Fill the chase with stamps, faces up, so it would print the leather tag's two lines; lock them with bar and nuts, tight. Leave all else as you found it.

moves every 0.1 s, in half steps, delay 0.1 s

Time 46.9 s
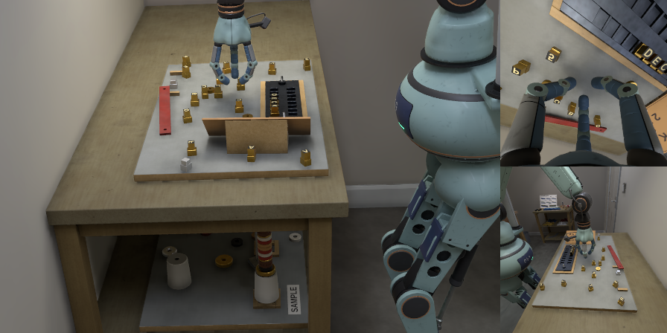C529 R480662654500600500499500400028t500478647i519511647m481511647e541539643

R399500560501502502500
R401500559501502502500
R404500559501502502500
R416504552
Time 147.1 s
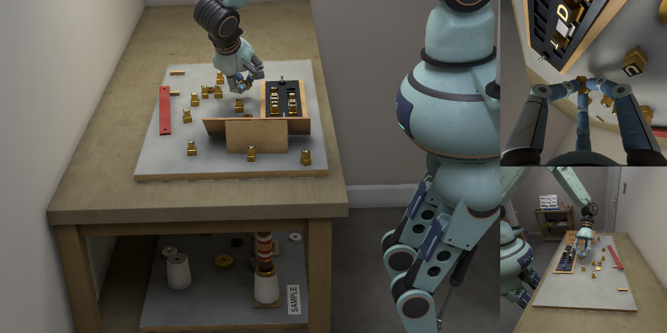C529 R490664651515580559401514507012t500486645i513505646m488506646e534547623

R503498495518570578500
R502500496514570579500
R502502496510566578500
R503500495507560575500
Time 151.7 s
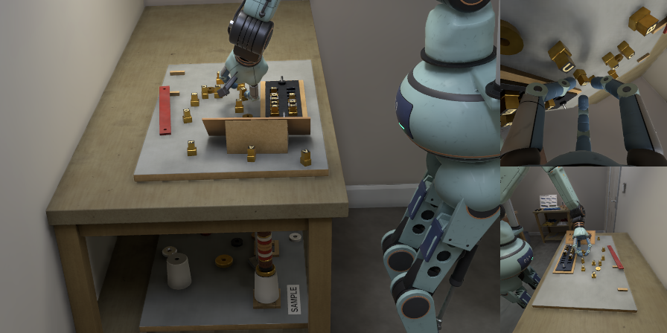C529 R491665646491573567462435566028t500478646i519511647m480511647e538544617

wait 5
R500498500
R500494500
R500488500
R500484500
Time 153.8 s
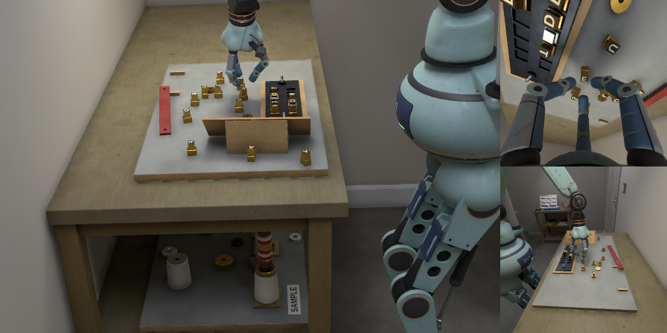C529 R490662651498599514400499493028t500478646i519511647m481511647e547533638

R499506508475446492500
R499506506483464496500
R500506503490480498500
R500506500
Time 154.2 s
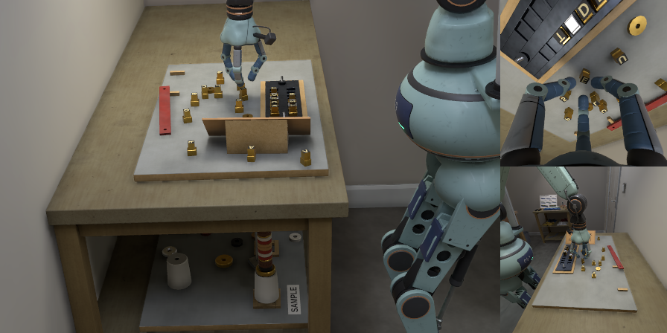C529 R490663652500600500406500465028t500478646i519511647m481511647e546534642

hold
hold
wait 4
R503506497500496500500
R505512496500492500500
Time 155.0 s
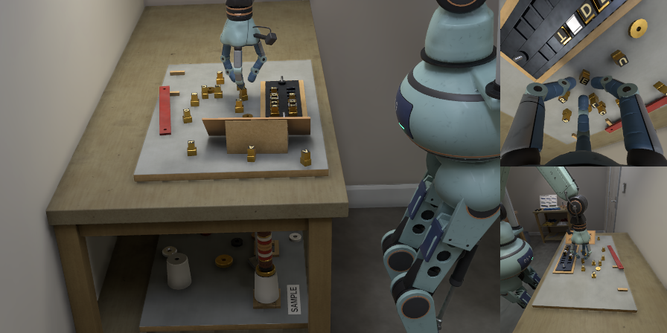C529 R490664652500600500407500464028t500478646i519511647m481511647e546535642

R502518496500492500500
R500522497500494500500
R500520500
R500516500t500505500i496497500m505498500
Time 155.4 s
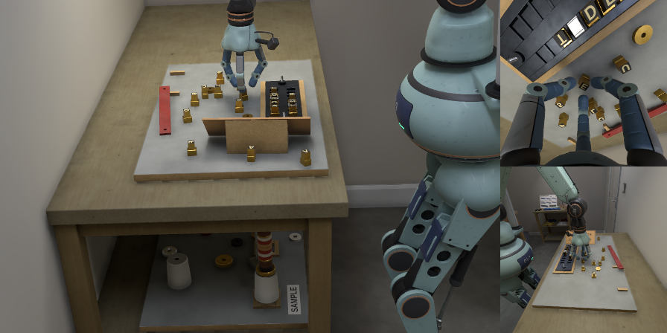C529 R490668651500600500409500459028t500478646i519511647m481511647e543537642

R500510500
Rt500505500i495497500m505497500
R500500500t500505500i495497500m505497500
Rt500505500i495498500m505497500
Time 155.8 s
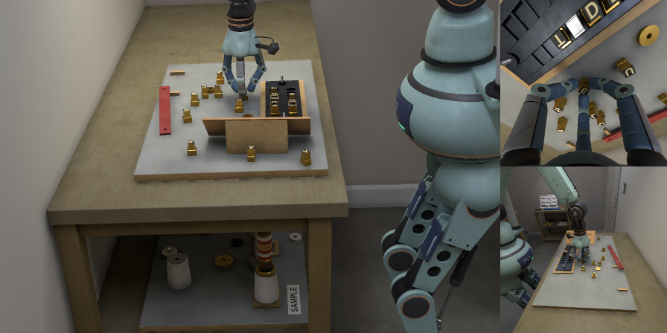C529 R490669651500600500409500459019t500483646i515508647m485509647e543538643

Rt500505500i495497500m505497500
Rt500505500i499500499m501500499
Rt500502499i495498497m505498497
R500502500t500504497i491496495m509495495
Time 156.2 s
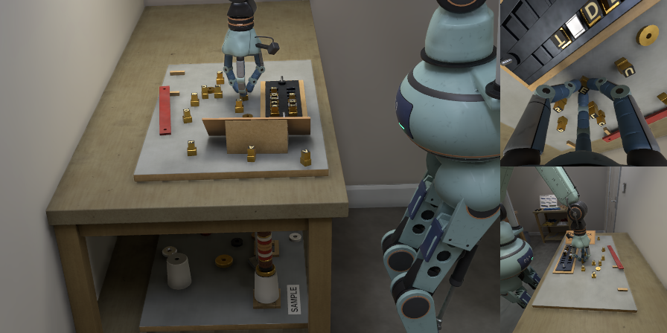C529 R490669651500600500409500460013t500487647i513507648m487507648e543538643

hold
Rm509496496
R500496500i492497497
R500488500m508498497
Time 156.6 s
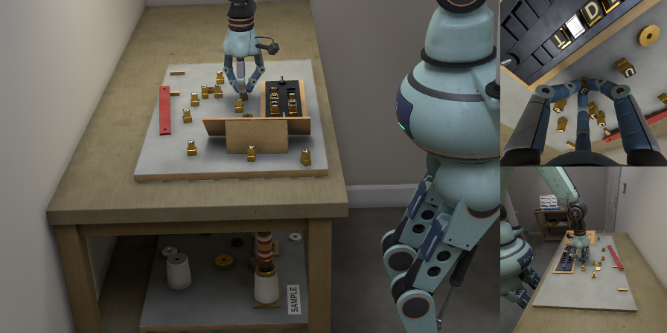C529 R490669651500600500409500460011t500488646i513506647m487506647e543538642

R500474500
R500458500
R504454499500498500500
R506462498500494500500
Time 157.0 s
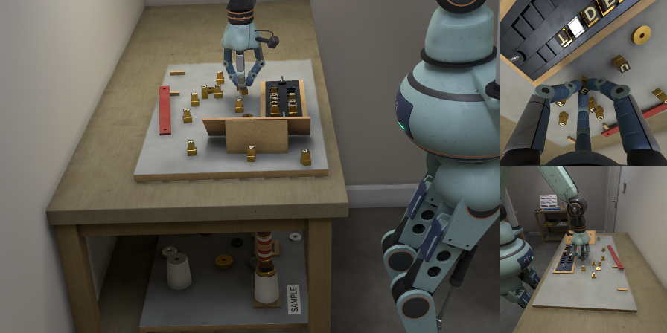C529 R490664651500600500409500460011t500488646i513506647m487506647e546535642

R516476494502480499500
R532490489502462499500
R550496482500444500500
R563500476500426500500
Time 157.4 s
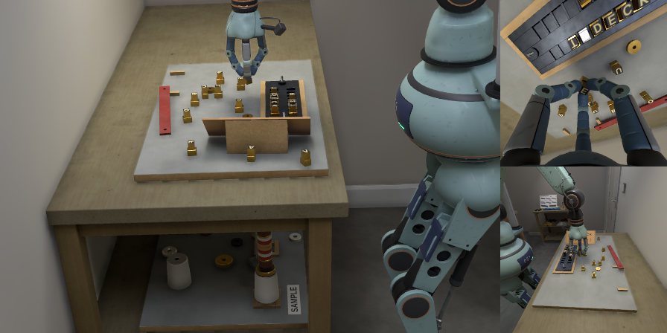C529 R496658649500600500419500441011t500488646i513506647m487506647e553529640

R572500474502418499500t500503499m509498496
R574500473502416499500
R569500474500420500500
R556502480499434498500
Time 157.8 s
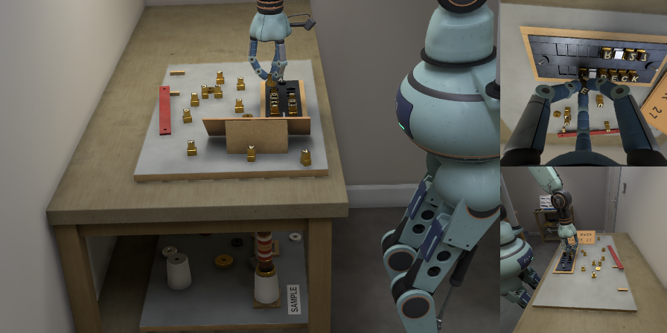C529 R509658644500600501460500408011t500488646i513506647m487506647e559525638

R540508485500452497500
R522516492502474499500i491498496
R510520497500488500500
R503524500
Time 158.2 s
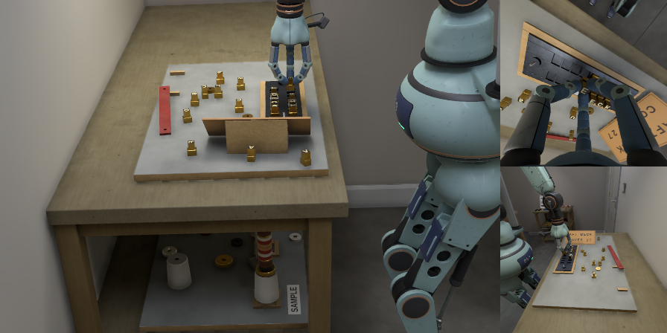C529 R518660641500600500496500400011t500488646i513506647m487507647e562523637

R500522500
R500514500
R500506500
hold
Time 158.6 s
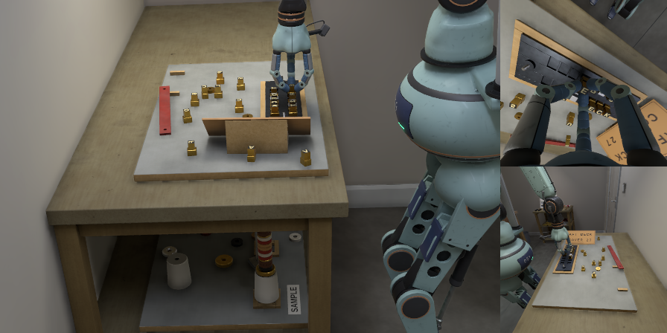C529 R519665641500600500498500400011t500488646i513506647m487507647e559525637

hold
hold
R500500500
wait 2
R500502500500504500500
R500504500500506500500
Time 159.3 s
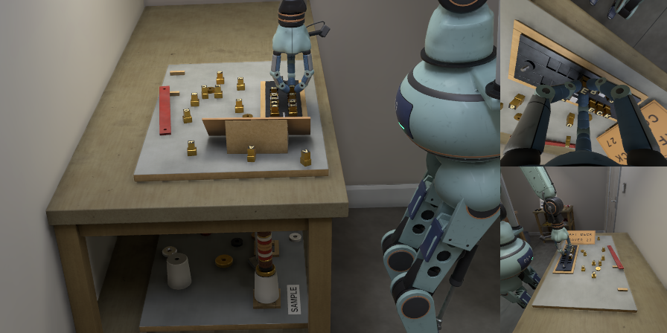C529 R519665641500600500497500400011t500488646i513506647m487507647e558525637

R500504500500504500500
R500504500
hold
hold
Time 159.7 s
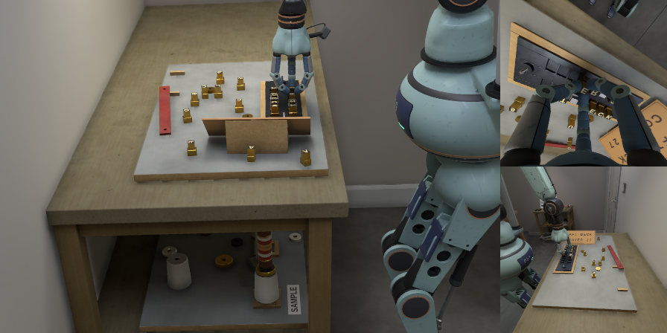C529 R519666641500600500495500400011t500488646i513506647m487507647e558525637

hold
R500502500
R500504500t500502499i490498495m509498496
R500506500
R500506500
R500506500
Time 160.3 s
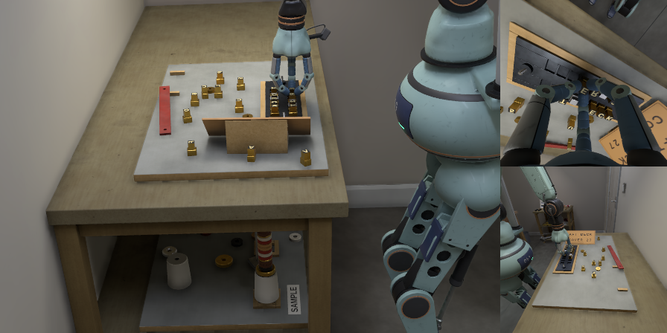C529 R519667641500600500495500400011t500488646i512506647m487507647e557526637

R500504500
hold
hold
hold
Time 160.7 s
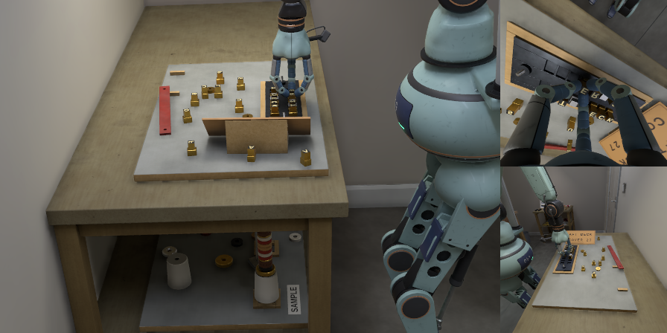C529 R519668641500600500495500400011t500488646i512506647m487507647e556526637

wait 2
Rt500501500i495499498m505499498
Rt500501500i499500500m501500500
Rt500498500i502501500m498501500
Rt500496500i503502500m496502500
Rt500495500i503502500
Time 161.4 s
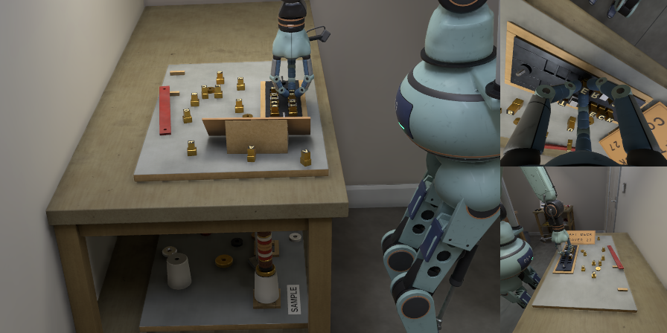C529 R519667641500600500495500400014t500487646i514507647m486507648e556526637

hold
Ri501501500m499501500
Rt500499500
R500498500t500499500m500501499
R500496500
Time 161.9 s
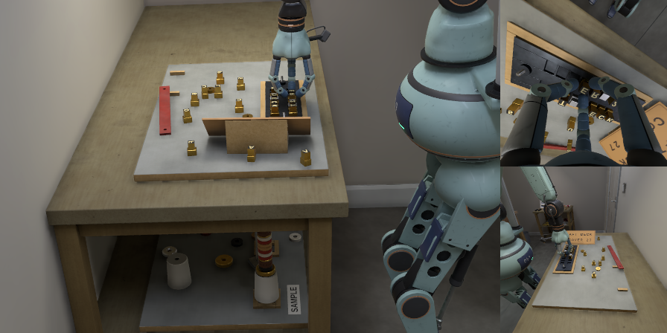C529 R519667641500600500495500400021t500482646i516509647m483509647e556526637

hold
hold
hold
R500488500
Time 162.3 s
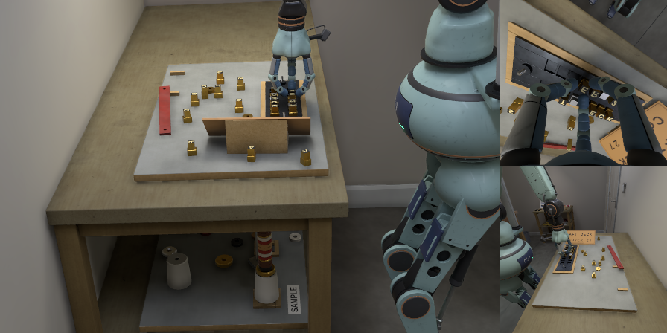C529 R519667641500600500495500400021t500482646i516509647m483510646e557526637

R500470500
R500448500
R502432499
R501434492500504500500
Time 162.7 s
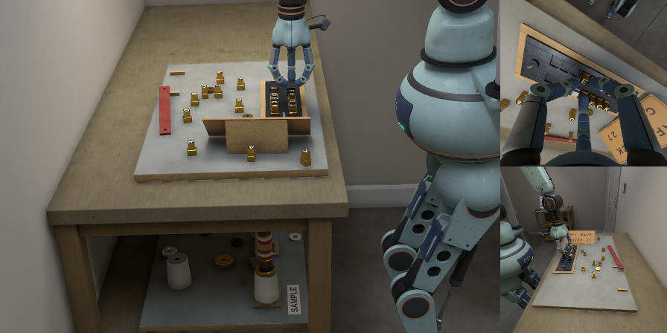C529 R519657641500600500495500400021t500482646i516509647m483510646e566521637

R499446477500508500500t500496500i503502499m498501500
R499470452499518498500
R500488425499528498500i503502500
R502498399500536500500
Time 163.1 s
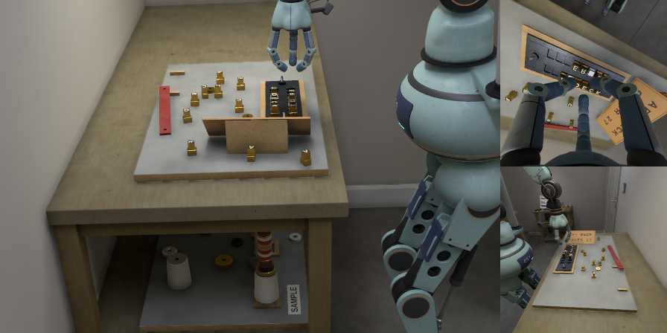C529 R519649631500600500482500402027t500478646i519510646m482510646e572518633

R504500385500542500500
R505502377497546500500
R505502377497546500500
R503500375497548500500
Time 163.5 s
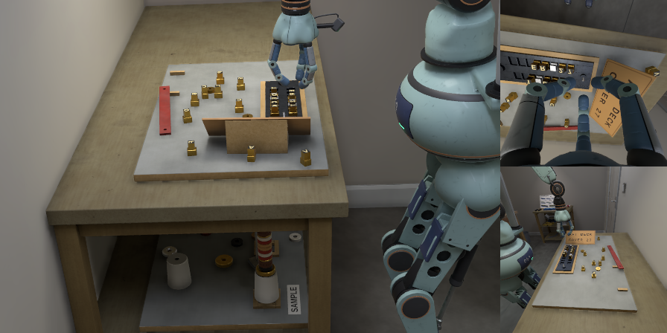C529 R519649609500600501455501411028t500478646i519511647m481511646e572518626

R503500375497546500500
R503502378497544500500
R504502385497544500500
R502506402497538500500
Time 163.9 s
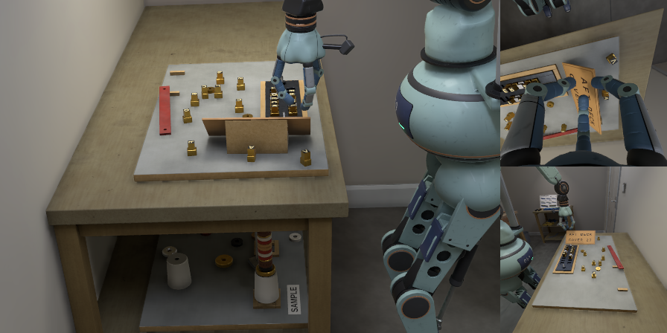C529 R520649583500600502428501431028t500478646i519511647m481511646e569521616

R502514423497528500500
R500530453497518500500
R499544480497508500500
R501552494
